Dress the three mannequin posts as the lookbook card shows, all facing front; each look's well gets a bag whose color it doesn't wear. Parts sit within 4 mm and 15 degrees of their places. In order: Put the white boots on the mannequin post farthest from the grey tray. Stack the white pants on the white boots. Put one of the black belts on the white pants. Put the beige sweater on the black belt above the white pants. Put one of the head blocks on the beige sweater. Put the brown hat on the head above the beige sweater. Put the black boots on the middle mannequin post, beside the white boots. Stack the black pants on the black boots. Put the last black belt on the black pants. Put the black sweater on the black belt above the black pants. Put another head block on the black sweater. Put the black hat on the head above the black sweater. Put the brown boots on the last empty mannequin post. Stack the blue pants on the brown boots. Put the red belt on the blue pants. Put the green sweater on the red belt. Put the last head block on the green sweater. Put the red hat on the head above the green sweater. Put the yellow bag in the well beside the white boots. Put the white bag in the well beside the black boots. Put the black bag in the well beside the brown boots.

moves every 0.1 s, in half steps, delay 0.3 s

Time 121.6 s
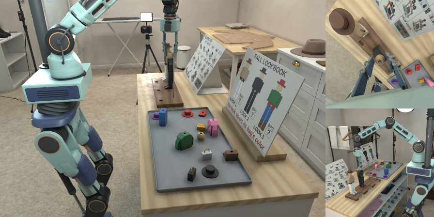C527 R508588595500600501594500466044e465491523

R499484498
R500466494500504500503
R504450475500512500500
R508446455500524500500
R513452424500542500500
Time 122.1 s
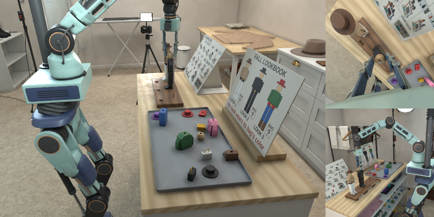C527 R509585594500600501594500465045e464490522

R516466398500554500500
R518480384501562502500
R519488380499566503500e466464444
R520494377499566503500e468470448
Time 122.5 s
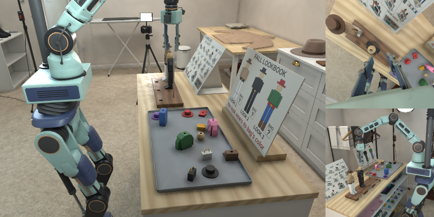C527 R511576582501600501583500444047e459483516

R521502379498564501500e468476456
R519516382498564501500
R519530382498564501500
R519540386500562500500
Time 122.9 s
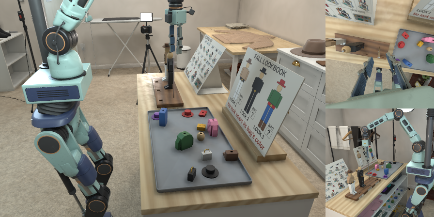C527 R515573556501600501547501412047e451474504

R518544384500562500500
R518544384498562501500
R519544386499562503500
R519546386500560500500
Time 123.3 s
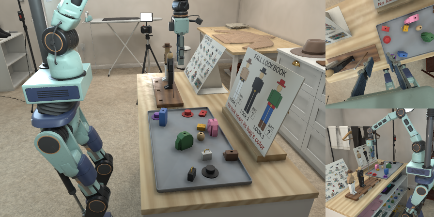C527 R519580530501600501500501400047e447471496

R518546384500562500500
R516544385498562501500e520518466
R519544386498560501500
R518546384498562501500
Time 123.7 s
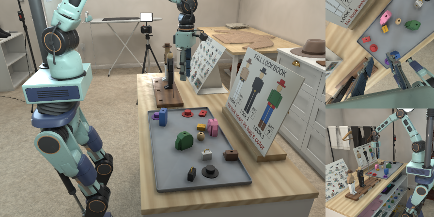C527 R523591502500600501449500414047e450474489

R519544386499562498500
R518544384499562498500
R518544384500562500500
R518546384498562501500
